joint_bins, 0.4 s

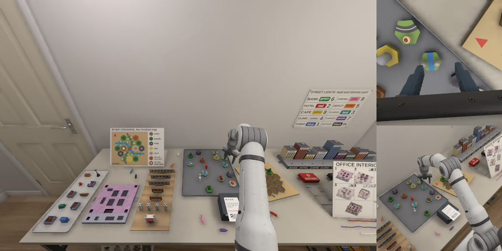R joints 13 54 73 0 54 29, 706 -154 76, -1 0 -100, -67 -74 0, 53. Torso joints 493. Base. Camera 15 150 770, 87 0 -50, 0 -100 0

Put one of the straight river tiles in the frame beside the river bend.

123 135 125 129 123 137 122 128 128 128 128
